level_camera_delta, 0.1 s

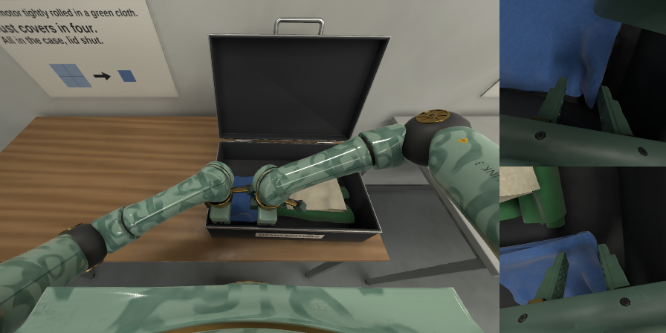R 41 576 227, -6 100 6, -3 6 -100, 39. L -71 575 230, 5 100 4, -3 4 -100, 40. Base. Head 0 54. Camera 626, 0 81 58, 100 0 0

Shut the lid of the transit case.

R500501492500500500505 L500499493500500500505 B500500500
